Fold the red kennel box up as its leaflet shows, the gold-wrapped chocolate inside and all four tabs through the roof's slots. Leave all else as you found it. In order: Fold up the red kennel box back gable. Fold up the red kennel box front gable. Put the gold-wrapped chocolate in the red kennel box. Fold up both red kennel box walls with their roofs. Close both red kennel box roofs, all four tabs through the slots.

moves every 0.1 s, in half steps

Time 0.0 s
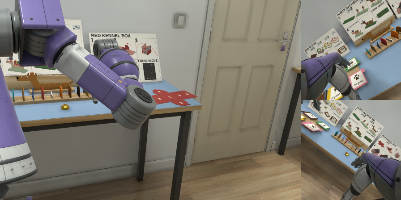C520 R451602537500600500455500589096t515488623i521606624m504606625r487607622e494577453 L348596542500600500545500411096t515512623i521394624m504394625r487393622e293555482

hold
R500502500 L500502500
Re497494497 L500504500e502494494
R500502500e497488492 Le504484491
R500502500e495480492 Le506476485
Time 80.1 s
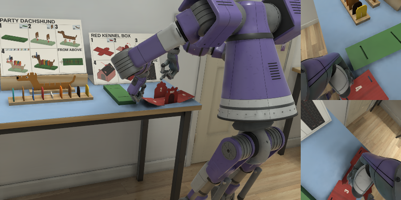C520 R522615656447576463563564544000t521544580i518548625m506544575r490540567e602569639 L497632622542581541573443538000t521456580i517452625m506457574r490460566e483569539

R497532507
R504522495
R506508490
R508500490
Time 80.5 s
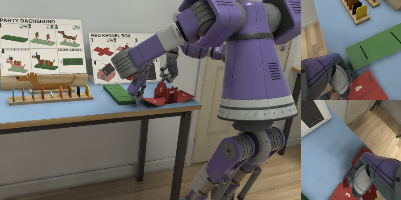C520 R522619656447577463563564543000t521544580i518548625m506544575r490540567e602570638 L497632622542581541573443538000t521456580i517452625m506457574r490460566e483569539

R505500491
hold
hold
hold
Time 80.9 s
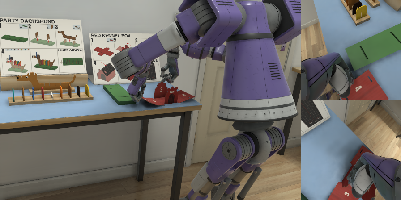C520 R523619655447577463563564544000t521544580i518548625m506544575r490540567e603571638 L497632622542581541573443538000t521456580i517452625m506457574r490460566e483569539

R498494506
R498484510
R514466514502500501500
R537458514
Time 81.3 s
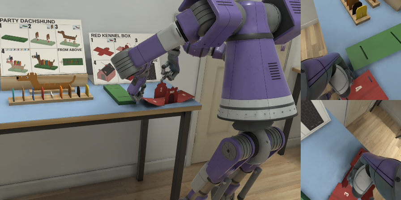C520 R524615657447577464563564544000t521544580i518548625m506544575r490540567e603570639 L497632622542581541573443538000t521456580i517452625m506457574r490460566e483569539

R570470518506500500500
R595492521510500502500
R607512524511500500500e609510507
R607522524511500500500e611504502
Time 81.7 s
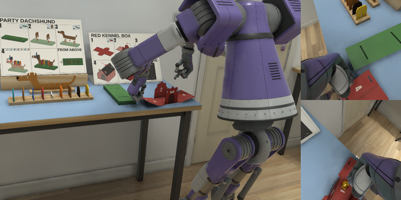C520 R543614662446579470563561548000t521544580i518548625m506544575r490540567e621571642 L498632622542581541573443538000t521456580i517452625m506457574r490460566e483569539

R600536523511500500500
R593548525513500501500
R575562522511500498500
R558572516510500495500
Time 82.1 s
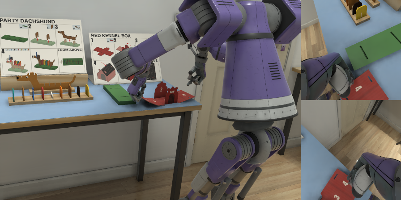C520 R561624667447581476563557553000t521544580i518548625m506544575r490540567e640572639 L498632622542581541573443538000t521456580i517452625m506457574r490460566e483569539

R536570507
R516560502503502497500
R499540497
R493530495
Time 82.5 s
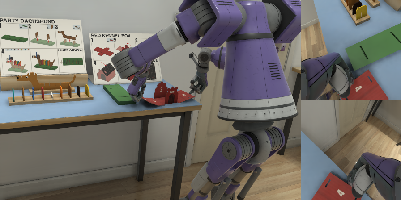C520 R564636668448583478564554554000t521544580i518548625m506544575r490540567e642575636 L497632622542581541573443538000t521456580i517452625m506457574r490460566e483569539

R495514496501500498500
hold
hold
hold
R491498496 L503500499499496502500
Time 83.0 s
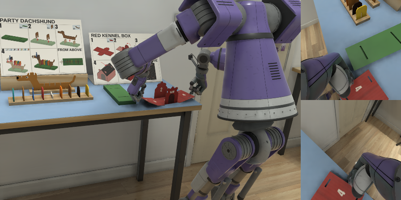C520 R563637667449583479565554554000t521544580i518548625m506544575r490540567e641576635 L497632622541581541573443538000t521456580i517452625m506457574r490460566e483569539

R483498489e490498505 L504500500497494503500
R480498486 L508500501497494503500
R480494486 L509498504499498504500
R482484487503498503500 L515496506502500505500
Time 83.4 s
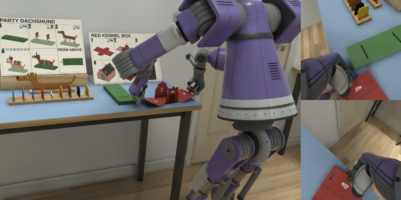C520 R559636664449583479565554554000t521544580i518548625m506544575r490540567e638576636 L499632623538583541573446541000t521456580i517452625m506457574r490460566e484570540

R483470487507498505500 L516490508504500506500
R485456488506500507500 L521478512507500503500
R479448483505500508500 L524464516510500502500
R471448480505498510500 L529454520513502501500
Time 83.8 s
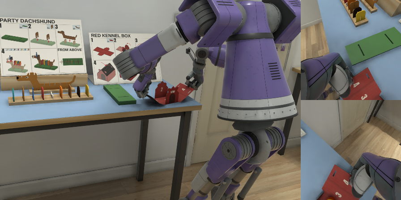C520 R555627661444581482561555557000t521544580i518548625m506544575r490540567e639576636 L503627626536581546574445538000t521456580i517452625m506457574r490460566e484570541

R468454477504498512500 L533456521513502499500
R478472485 L523472513
Ri499500500
hold
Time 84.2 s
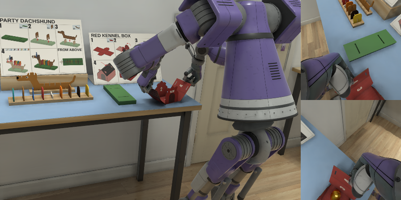C520 R551622659441579483559556558000t521544580i517548625m506544575r490540567e638576636 L507622628537579550574443535000t521456580i517452625m506457574r490460566e484570542

R500500500
hold
R493494495499498504500 L509496505503500499500e497496503
R479486483500498511500i500499500 L524486516510502497500
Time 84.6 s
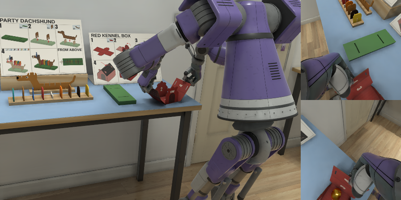C520 R550621658440578482557558558000t521544580i517548625m506544575r490540567e638576636 L508621629537578551574442534000t521456580i517452625m506457574r490460566e484570543

R465482474501496515500 L536480524515504495500
R458486471500496517500e491508495 L543484527515504493500
R459494472500496517500 L539494528515504493500
R464502476500496517500 L536502524517504496500
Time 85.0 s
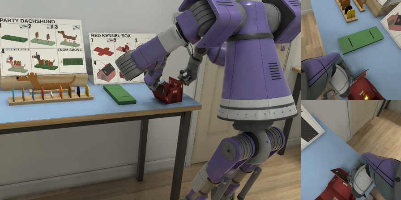C520 R542618652432570480548564560000t521544580i517548625m506544575r490540567e636578635 L516618635542570558572436525000t521456580i517452625m506457574r490460566e486572545

R468506477500496517500 L535504522515506495500
R473504481499496515500 L530504518513504494500
R477504483500496511500 L522504515510504495500i500501500
R482504487502498507500 L519504512508502497500
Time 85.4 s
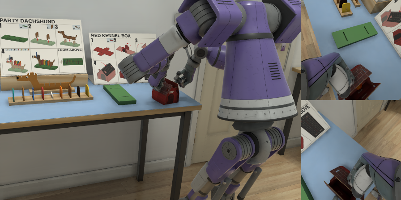C520 R536619648426564478540568561000t521544580i517548625m506544575r490540567e635581632 L522619639546563562571432517000t521456580i517452625m506457574r490460566e489575545

R485504490500498506500 L515502510507502498500
R488502491 L512502509
R491500495 L509502505i500499500
R493500495 L507502505
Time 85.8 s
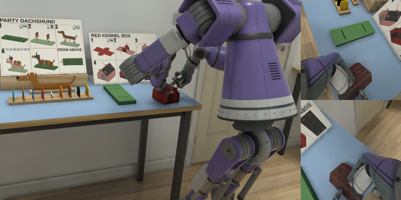C520 R534619647425562478539569561000t521544580i517548625m506544575r490540567e634582631 L524619640546562563571431515000t521456580i518454624m506457574r490460566e490576545

Li500498501
Li500499500
R495502496500500500500 Li499498501
Ri500498499 L505502504i499497501
hold
R504494501 L498494499e493492502
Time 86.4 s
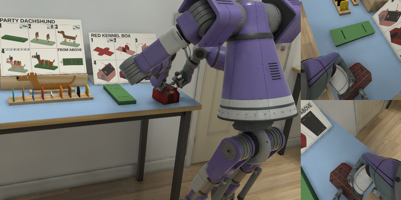C520 R534619647425562478539569561000t521544580i517547624m506544575r490540567e634582631 L524619640546562564571431515000t521456580i517453624m506457574r490460566e490576545

R519480512i500501500 L483480489e480482490
R537464527501500498500i500500501 L462464477
R551456534503500497500e543468523 L448456463497498503500i500501500
R558454539503502497500e549462523 L443454459496498505500
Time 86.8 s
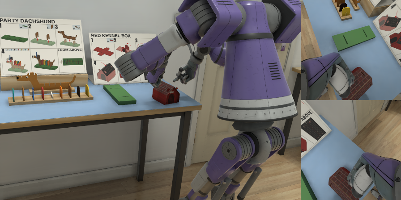C520 R541613651425563479540568562000t521544580i517548625m506544575r490540567e639578634 L518613636546562563571432516000t521456580i517451625m506457574r490460566e485571541

R558456539501502496500 L444456462496498505500
R549464534501502496500i500501500 L450464468
R538474525501500496500 L461474474497498501500
R527482519501500496500 L473482481
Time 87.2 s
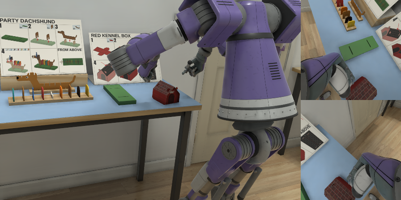C520 R551605658427565481542566562000t521544580i518546624m506544575r490540567e648572637 L507605628543565563572434519000t521456580i517452625m506457574r490460566e479565534

L488492491499500502500
R503498503
R500500500
hold
L500500500t500500502i500498501
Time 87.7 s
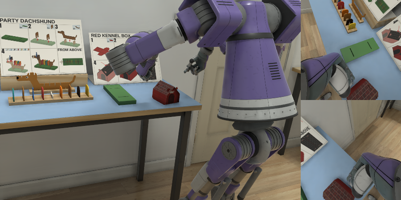C520 R553604660427566481543566562000t521544580i518545624m506544575r490540567e649571637 L506604627543565562573434519000t521456580i517452625m506457574r490460566e478564532

Lt499501515i499485504m500499509r500501504
Lt497516536i500470504m499491529r500499523
Lt495544540i502453500m498465546r498475549
Lt495549525i504464498m498446538r497448549
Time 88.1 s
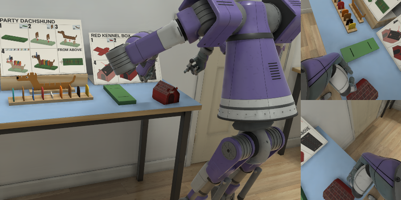C520 R553604660427566481543566562000t521544580i518545624m506544575r490540567e649571637 L506604627543565562573434519025t518473618i517420629m505446607r489458595e478564532

Lt497538505i504476495m499454518r497438527
Li502489497m500472503r500463506
Lt500507499m500487500r501483498
Lr501492498
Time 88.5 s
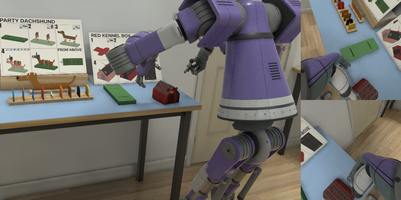C520 R553604660427566481543566562000t521544580i518545624m506544575r490540567e649571637 L506604627543565562573434519096t515511623i521396625m504396626r487399623e478564532

Lt500501500
Ri499503501
Rt500501509i498514504m500500506r500500502
Rt498489533i497533505m499506525r500500518
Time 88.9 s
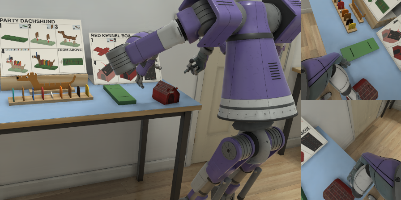C520 R553604660427566481543566562000t521544583i517550625m506543576r490540567e649571637 L506604627543565562573434519096t515512623i521394624m504394626r488393621e478564532

Rt495463542i502548501m498531544r498515543
Rt495446529i503542497m498554540r497546551
Rt497461510i505525496m499548521r497559533
Rt499479499i503516496m501527504r500544510
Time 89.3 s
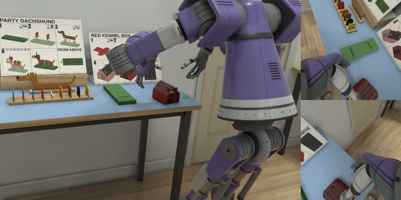C520 R553604660427566481543566562083t515496625i519596627m504592625r487581623e649571637 L506604627543565562573434519096t515512623i521394624m504394626r488393621e478564532

Rt500492498i502510497m500514500r501520499
Rt500495499r500511498
Rr500507499
hold
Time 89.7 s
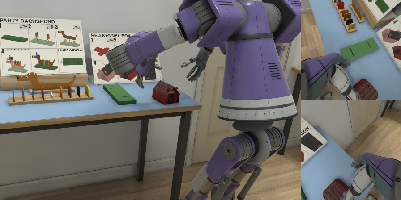C520 R553604660427566481543566562096t515488623i521602625m504606625r487605622e649571637 L506604627543565562573434519096t515512623i521394624m504394626r488393621e478564532

hold
hold
hold
hold
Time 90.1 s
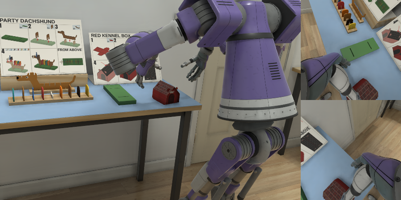C520 R553604660427566481543566562096t515488623i521602625m504606625r488607622e649571637 L506604627543565562573434519096t515512623i521394624m504394626r488393621e478564532

hold
hold
hold
hold
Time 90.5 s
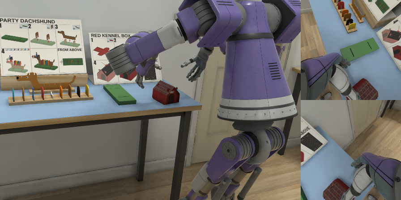C520 R553604660427566481543566562096t515488623i521602625m504606625r488607622e649571637 L506604627543565562573434519096t515512623i521394624m504394626r488393621e478564532

done
